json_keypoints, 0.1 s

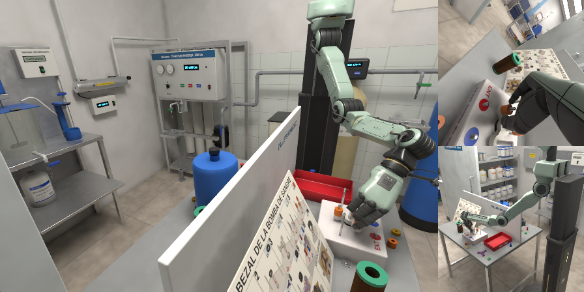R 743 210 106, -8 -35 -93, 97 -26 2, 18, tips 19 30 149, 20 82 150, 8 53 88, -13 49 80. Base. Camera 1379 108 576, -80 -46 -38, -48 88 -5
{"arm": {"points": [752.0, 252.6, 218.0, 724.2, 215.4, 105.7, 761.3, 205.5, 106.4], "thumb": [19.4, 30.0, 148.7], "index": [19.9, 82.4, 149.8], "middle": [8.4, 52.6, 87.8], "ring": [-13.4, 48.5, 79.6]}, "base": [0.0, 0.0, 0.000]}

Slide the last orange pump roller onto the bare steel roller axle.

{"arm": {"points": [751.9, 253.2, 233.7, 724.3, 216.0, 121.3, 761.1, 206.1, 122.0], "thumb": [19.3, 30.1, 148.7], "index": [19.9, 82.0, 149.7], "middle": [7.4, 52.6, 89.3], "ring": [-13.5, 48.9, 78.9]}}
